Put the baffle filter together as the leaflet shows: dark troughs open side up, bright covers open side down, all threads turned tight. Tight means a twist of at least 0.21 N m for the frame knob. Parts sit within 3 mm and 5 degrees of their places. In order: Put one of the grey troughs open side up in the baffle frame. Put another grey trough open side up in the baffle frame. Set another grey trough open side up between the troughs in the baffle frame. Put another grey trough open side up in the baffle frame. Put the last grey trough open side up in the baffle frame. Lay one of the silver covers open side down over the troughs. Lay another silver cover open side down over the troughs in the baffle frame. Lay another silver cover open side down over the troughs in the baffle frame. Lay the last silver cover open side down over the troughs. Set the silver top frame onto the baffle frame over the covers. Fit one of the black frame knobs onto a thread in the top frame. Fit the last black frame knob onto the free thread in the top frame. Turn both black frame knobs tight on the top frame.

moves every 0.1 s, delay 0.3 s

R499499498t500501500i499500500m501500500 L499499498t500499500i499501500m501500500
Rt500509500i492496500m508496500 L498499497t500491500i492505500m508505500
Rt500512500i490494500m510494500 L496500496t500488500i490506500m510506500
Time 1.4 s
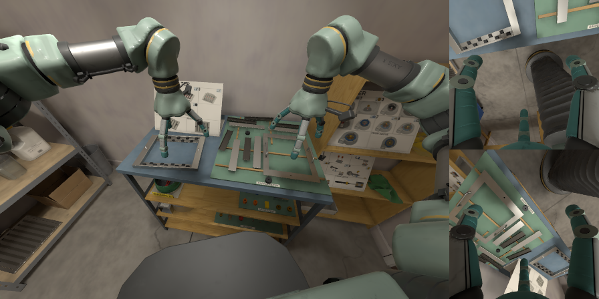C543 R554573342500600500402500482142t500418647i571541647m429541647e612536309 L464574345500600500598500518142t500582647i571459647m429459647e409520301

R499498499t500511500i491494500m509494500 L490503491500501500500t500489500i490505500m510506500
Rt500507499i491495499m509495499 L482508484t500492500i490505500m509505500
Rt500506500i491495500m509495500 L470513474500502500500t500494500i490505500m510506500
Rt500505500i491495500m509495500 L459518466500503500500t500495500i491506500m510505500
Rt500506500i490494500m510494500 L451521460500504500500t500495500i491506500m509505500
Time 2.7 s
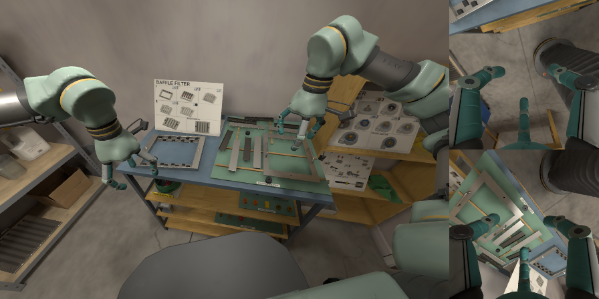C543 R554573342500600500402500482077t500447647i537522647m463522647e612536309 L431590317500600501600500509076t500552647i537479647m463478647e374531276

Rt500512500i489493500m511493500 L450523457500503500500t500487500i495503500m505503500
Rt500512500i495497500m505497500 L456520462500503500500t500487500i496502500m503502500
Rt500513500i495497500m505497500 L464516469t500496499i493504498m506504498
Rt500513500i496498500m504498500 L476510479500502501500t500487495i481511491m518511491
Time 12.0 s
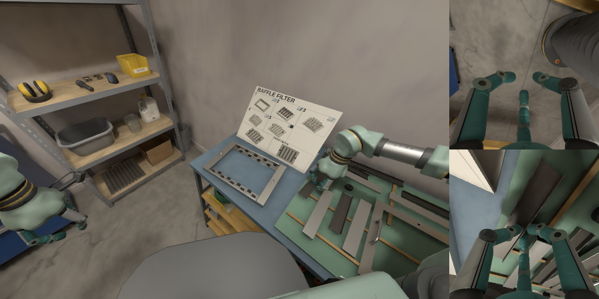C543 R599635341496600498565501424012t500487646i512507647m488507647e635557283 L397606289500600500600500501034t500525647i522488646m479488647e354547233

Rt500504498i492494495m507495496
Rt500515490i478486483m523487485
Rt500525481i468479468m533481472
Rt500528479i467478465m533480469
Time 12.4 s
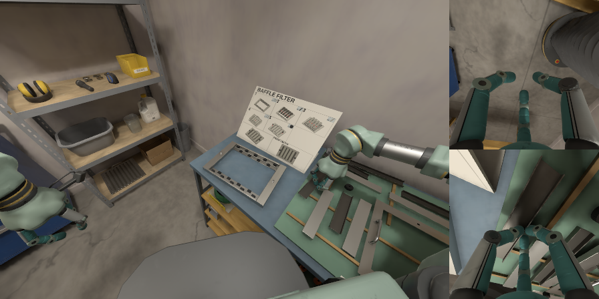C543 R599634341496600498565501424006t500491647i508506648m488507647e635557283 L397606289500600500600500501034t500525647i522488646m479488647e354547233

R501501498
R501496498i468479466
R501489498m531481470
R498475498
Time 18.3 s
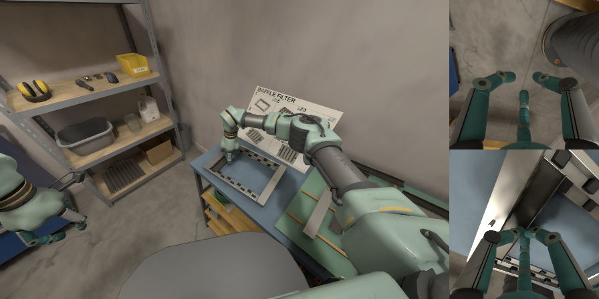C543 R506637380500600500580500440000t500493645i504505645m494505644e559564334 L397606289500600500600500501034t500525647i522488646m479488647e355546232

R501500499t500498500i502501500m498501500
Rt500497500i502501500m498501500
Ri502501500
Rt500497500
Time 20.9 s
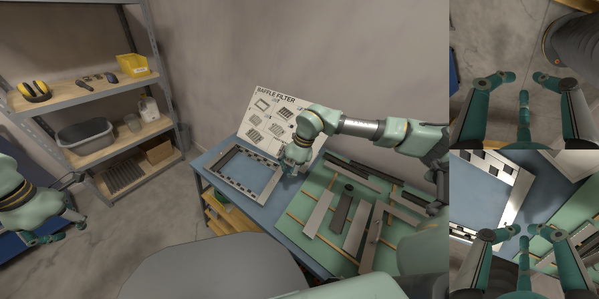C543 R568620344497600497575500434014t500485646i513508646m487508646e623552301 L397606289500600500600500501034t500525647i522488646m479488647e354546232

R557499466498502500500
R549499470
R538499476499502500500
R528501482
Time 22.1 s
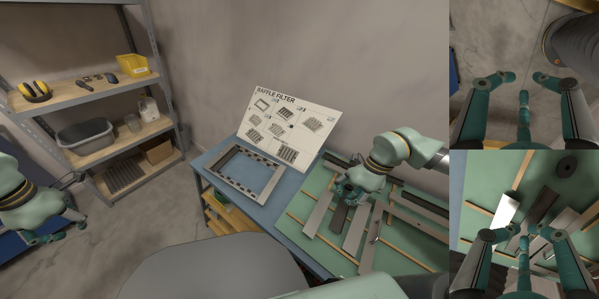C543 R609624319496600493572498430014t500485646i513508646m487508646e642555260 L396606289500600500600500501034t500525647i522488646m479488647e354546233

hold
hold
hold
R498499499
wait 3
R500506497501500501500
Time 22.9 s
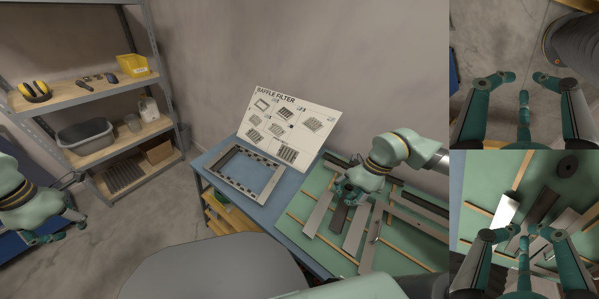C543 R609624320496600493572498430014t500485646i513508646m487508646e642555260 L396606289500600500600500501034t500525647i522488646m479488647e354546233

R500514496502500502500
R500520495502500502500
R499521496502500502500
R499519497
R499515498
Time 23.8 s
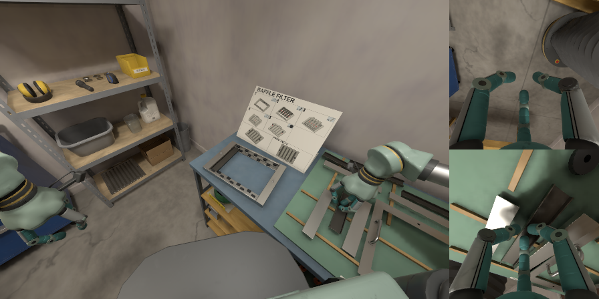C543 R609634318493600496572502431014t500485646i513508646m487508646e642556260 L396606289500600500600500501034t500525647i522488646m479488647e354546233

Rm498500501
Rt500504500i498499501m501498501
Ri497498501m502498501
Rt500504501m503497501
Rt500504500i497498500m503497500
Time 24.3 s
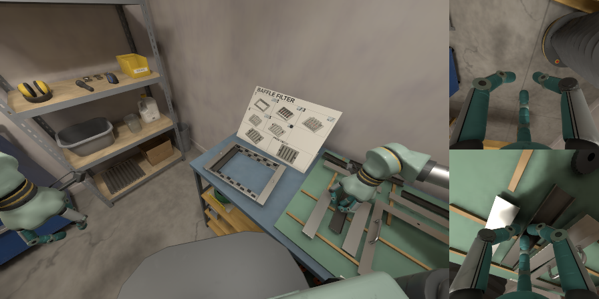C543 R608634318493600496572502430013t500485646i512507646m488508646e642556260 L396606289500600500600500501034t500525647i522488646m479488647e354546233

R500502499t500505500i496498500m503497500
Rt500502499m499500500
Rt500500499i497498500
Ri496497500
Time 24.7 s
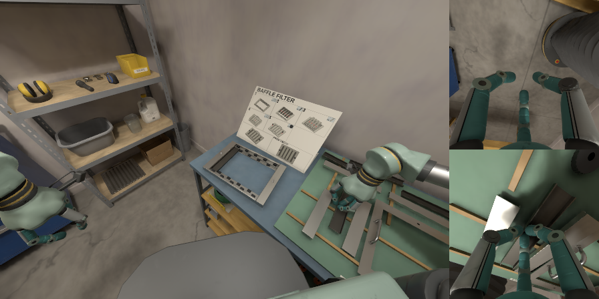C543 R608634318493600496572502430004t500490647i509505646m492505646e642556260 L396606289500600500600500501034t500525647i522488646m479488647e354546233

hold
Rt500506498i495496497m506496497
Rt500518490i483488486m521488486
Rt500528481i471482471m532482471
R499500498t500530478i468480467m533481467
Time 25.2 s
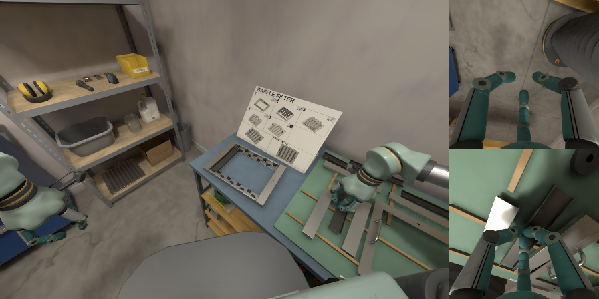C543 R609634319493600496572502430003t500489647i505504646m491505646e642556260 L396606289500600500600500501034t500525647i522488646m479488647e354546233

R499495498i468480467m533481468
R499488498t500528479
R498475500
R494465503
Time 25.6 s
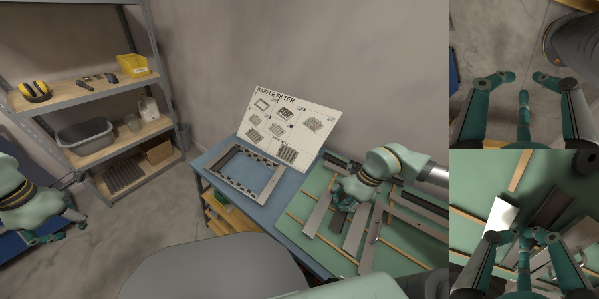C543 R608634318493600496572502431000t500492645i504504645m494504645e642556260 L396606289500600500600500501034t500525647i522488646m479488647e354546233

R484464509
R473470516500499500500
R458481525501498499500
R447490532e482494559
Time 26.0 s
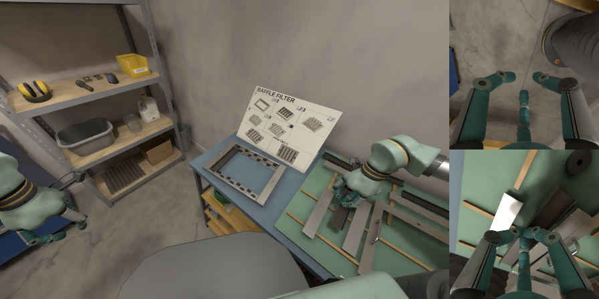C543 R608628319493600496572502430000t500493645i503504645m494504645e642555259 L396606289500600500600500501034t500525647i522488646m479488647e354546233

R438496537501498498500e475492569 Le500502501
R435498539501498498500
R434499540501497498500
R433498540501497499500
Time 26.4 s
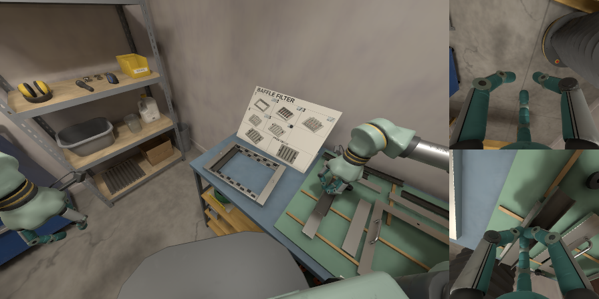C543 R595620327494600497573502432000t500493645i503504645m494504645e639554272 L396606289500600500600500501034t500525647i522488646m479488647e354546233

R432498540501497499500
R433498539501498499500
R433498539502498499500
R434499539502498499500
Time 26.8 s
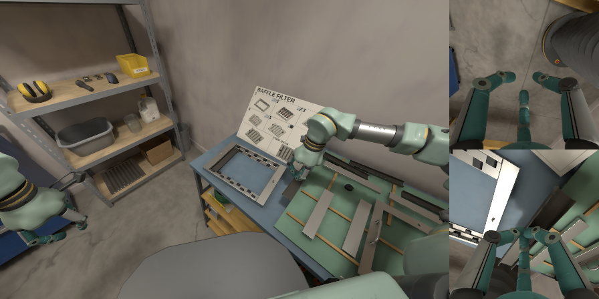C543 R568620343497600497576501434000t500493645i503504645m494504645e626552297 L396606289500600500600500501034t500525647i522488646m479488647e354547232

R437499537502497499500
R442499535
R450500529501498499500
R460502524
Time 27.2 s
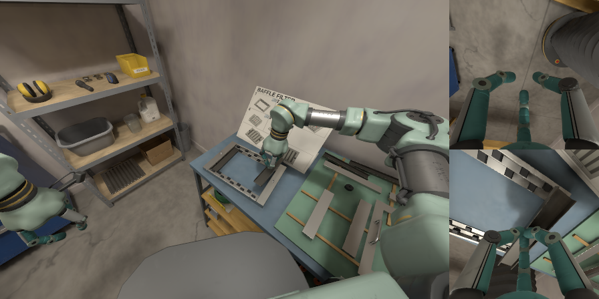C543 R544620358499600498577500437000t500493645i503504645m494504645e606552317 L397606289500600500600500501034t500525647i522488646m479488647e354547232

R472509517501499500500
R482515511501499500500
R491518505
R496518502
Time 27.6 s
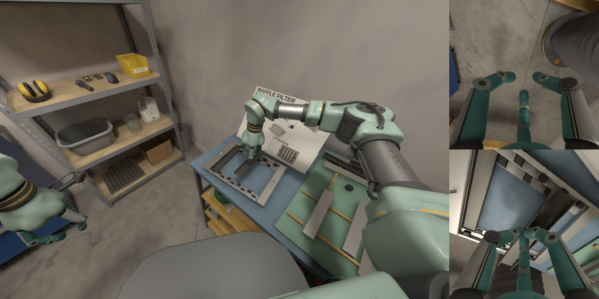C543 R527621369500600499579499438000t500493645i503504645m494504645e586552328 L397606289500600500600500501034t500525647i522488646m479488647e355547232

R500515500
R500511499
R501507499
R501505499
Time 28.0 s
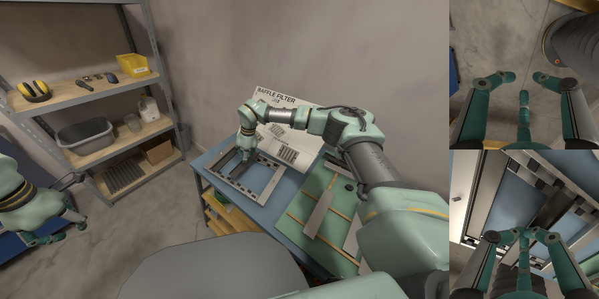C543 R523627371500600499579499439000t500493645i503504645m494504645e579556330 L397606289500600500600500501034t500525647i522488646m479488647e355547232

R501504499
R501504499
hold
R502501499
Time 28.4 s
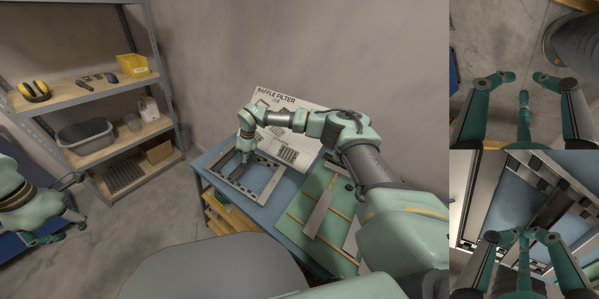C543 R523631371500600499579499439000t500493645i503504645m494504645e579558331 L397606289500600500600500501034t500525647i522488646m479488647e355547232

hold
hold
R501499499
hold
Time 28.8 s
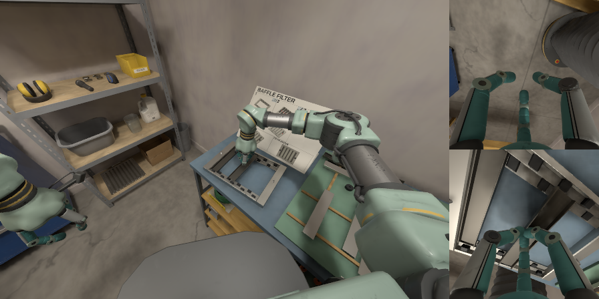C543 R523632371500600499579500439000t500493645i503504645m494504645e579559331 L397606289500600500600500501034t500525647i522488646m479488647e355547232

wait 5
R502502499501499499500
R502505499501498498500
R502508499502497497500
R501508499502497497500
R500505498
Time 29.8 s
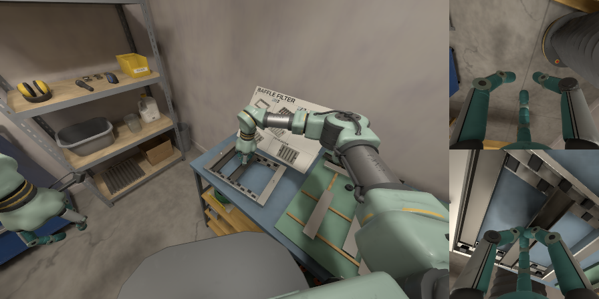C543 R523633371501600500580499439000t500493645i503504645m494504645e579560331 L397606289500600500600500501034t500525647i522488646m479488647e355547232

R499502497
R499501497499500501500
R501502498498500502500
R502503499497500502500
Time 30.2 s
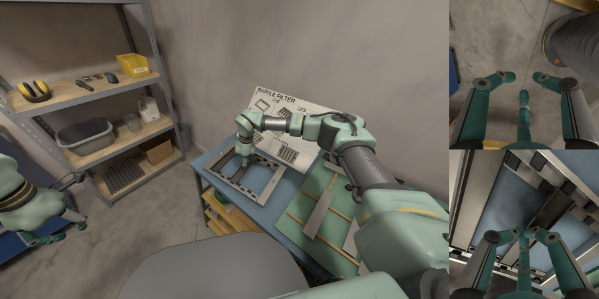C543 R523636371504600502581498442000t500493645i503504645m494504645e578561331 L397606289500600500600500501034t500525647i522488646m479488647e355547232

R502503500497500502500
hold
hold
hold
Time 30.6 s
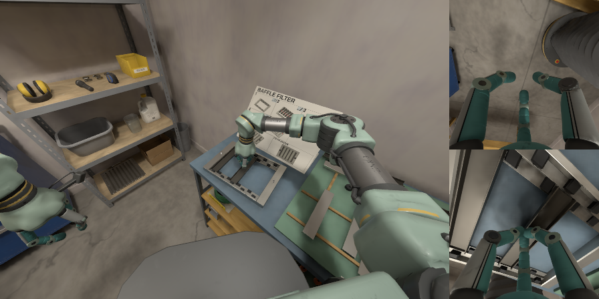C543 R523637371502600499581498442000t500493645i503504645m494504645e578562331 L397606289500600500600500501034t500525647i522488646m479488647e355547232

Rt500522486i475484477m526485478
Rt500508496i490494494m510494494
Rt500499500i501500500m499500500
Rt500498500i502501500m499501500
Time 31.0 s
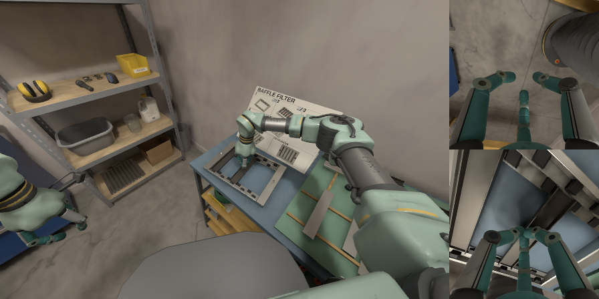C543 R523638371501600498581498442000t500493645i503504645m494504645e577562331 L397606289500600500600500501034t500525647i522488646m479488647e355547232

Rt500497499i503501499m498501499
hold
Rt500498500i502501500
Rt500499500m499500500
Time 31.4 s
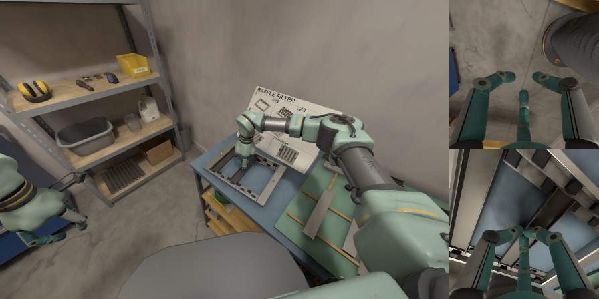C543 R523638371501600498581498442003t500490646i505506645m492505645e577562331 L397606289500600500600500501034t500525647i522488646m479488647e355547232

Ri502501501
R501495499
R501490499
R502478499
R504468497500501500500t500499501i503501501m499501501
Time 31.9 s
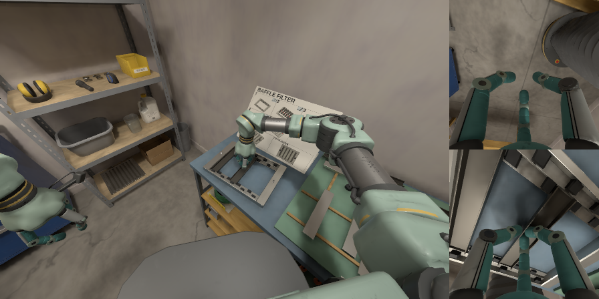C543 R523638371501600498581498442006t500488645i507506644m490506644e577562331 L397606289500600500600500501034t500525647i522488646m479488647e355547232

R511462493500504500500t500498501i504501501m498501502
R520464487500507500500t500498501i504500501m497502502
R533472479500511500500i503500501
R544481473500514501500
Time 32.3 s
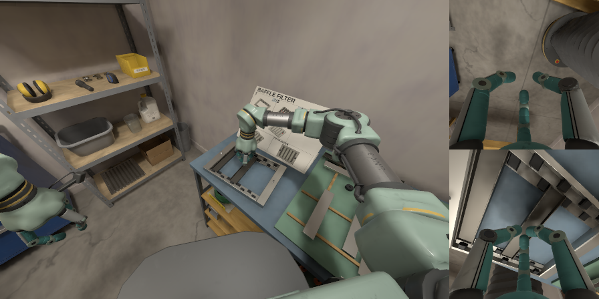C543 R524630371502600498581498441009t500487646i509507645m490506645e578558331 L397606289500600500600500501034t500525647i522488646m479488647e355547232

R551490469500517501500t500499500
R552495468500518500500
R545498472500516500500
R535499477500512500500
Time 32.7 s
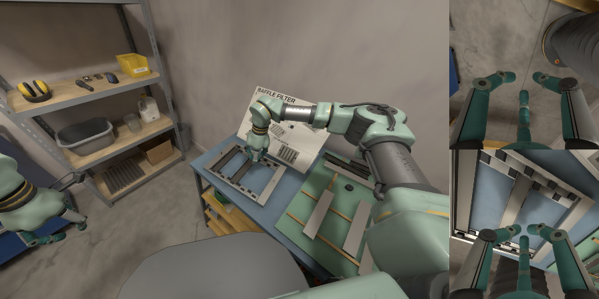C543 R535621363501600498572498431013t500485646i512507646m487507646e591552326 L397606289500600500600500501034t500525647i522488646m479488647e355547232

R523499485499508500500
R513499491
hold
hold
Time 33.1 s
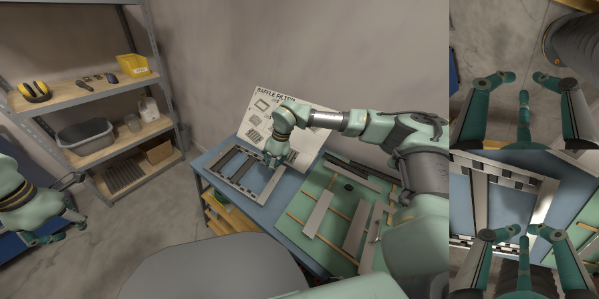C543 R549620355500600499559499419014t500485646i513508646m487508646e607552316 L396606289500600501600500501034t500525647i522488646m479488647e354547232

hold
hold
B498499504
B492494516
B484487533
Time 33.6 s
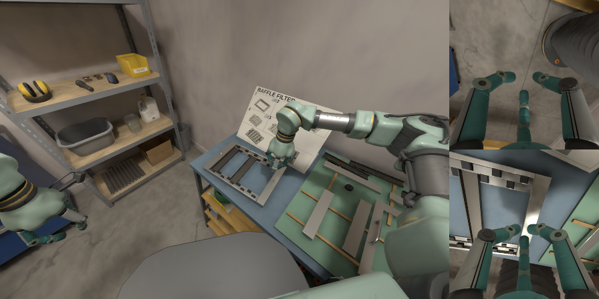C543 R552620353500600498556498417014t500485646i513508646m487508646e610553314 L397606289500600500600500501034t500525647i522488646m479488647e354547232

B477481549
B472476560
B469473566
B468473567
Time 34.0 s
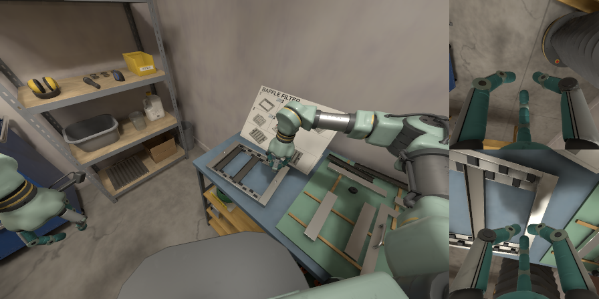C543 R553620352501600497556498417014t500485646i513508646m487508646e611552312 L397607288500600500600500501034t500525647i522488646m479488647e356547230

B470475563
B475479554
B482484541
B489491525
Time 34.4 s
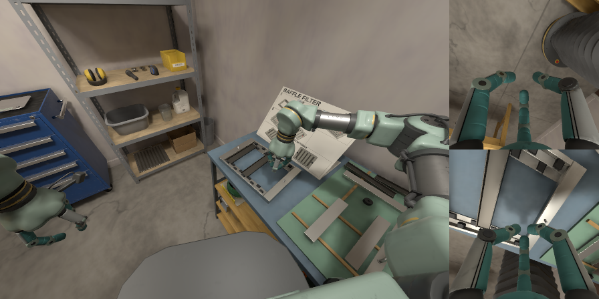C543 R553620353500600498556498417014t500485646i513508646m487508646e610553315 L397606289500600501600500501034t500525647i522488646m479488647e354547233

hold
hold
hold
hold
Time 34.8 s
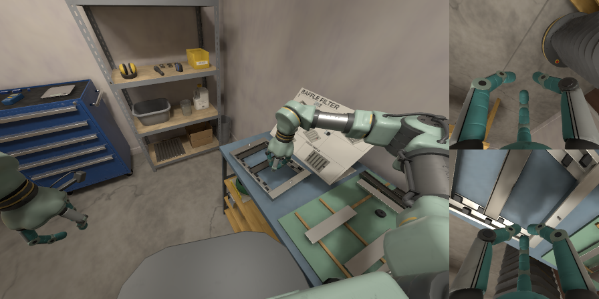C542 R552620354500600498556498417014t500485646i513508646m487508646e608553316 L396606290500600501600500501034t500525647i522488646m479487647e353547234

hold
hold
hold
hold
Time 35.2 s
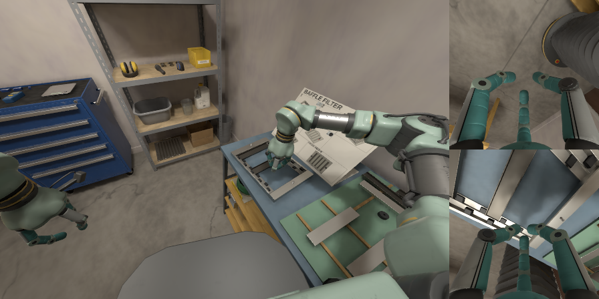C543 R553620353501600498556498417014t500485646i513508646m487508646e610552314 L397607289500600500600500501034t500525647i522488646m479487647e355547232

hold
hold
hold
hold
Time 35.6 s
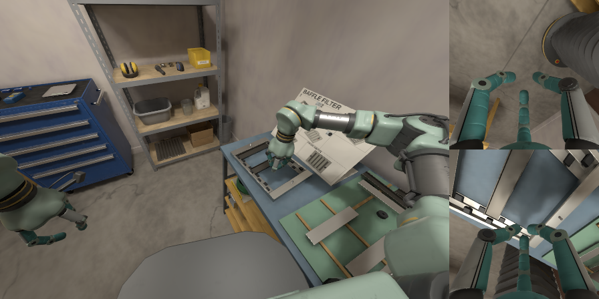C543 R552620353500600498556498417014t500485646i513508646m487508646e610552314 L396606289500600501600500501034t500525647i522488646m479487647e354547232

R503499497500501500500
R507499495500502500500
R517499489500506500500
R529499482500510500500
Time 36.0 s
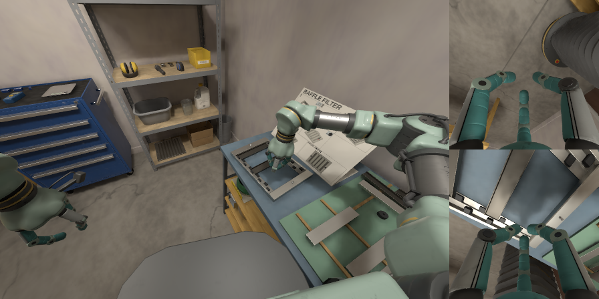C543 R552620353500600498556498417014t500485646i513508646m487508646e610552314 L397606289500600500600500501034t500525647i522488646m479487647e354547232

R544499473500515500500
R556499465501519500500
R564499460501522500500
R567499457500523500500
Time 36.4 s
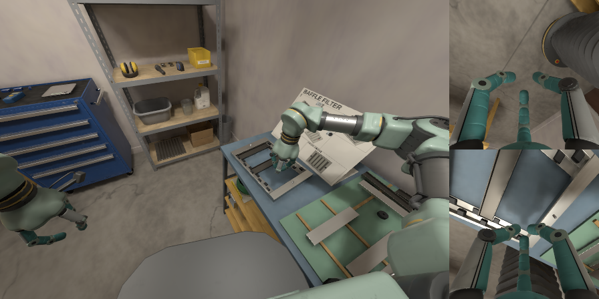C543 R558620350500600498551498414014t500485646i513508646m487508646e615553310 L397606289500600500600500501034t500525647i522488646m479487647e355547232

R568499457500523500500
R568499457500524500500
R568499457500524500500
R568499457500524500500
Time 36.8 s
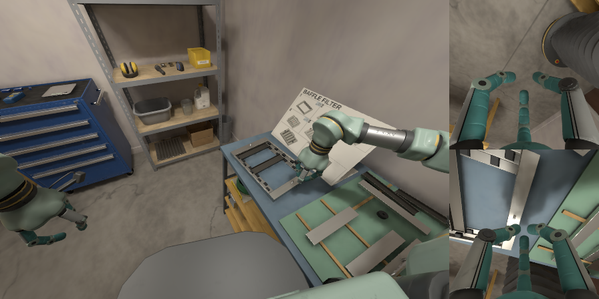C543 R579620337500600499527499404014t500485646i513508646m487508646e630554290 L396606289500600501600500501034t500525647i522488646m479487647e354547232

R568499456500523500500
R568499456499523499500e507502431
R568499457499524499500e503504436
R568499458500524499500e499504441
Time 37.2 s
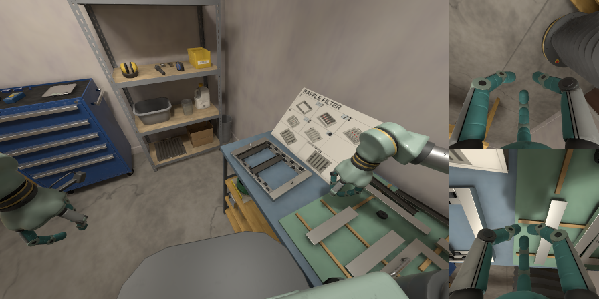C543 R603620322499600499498499400014t500485646i513508646m487508646e641554262 L396606289500600500600500501034t500525647i522488646m479487647e354547233

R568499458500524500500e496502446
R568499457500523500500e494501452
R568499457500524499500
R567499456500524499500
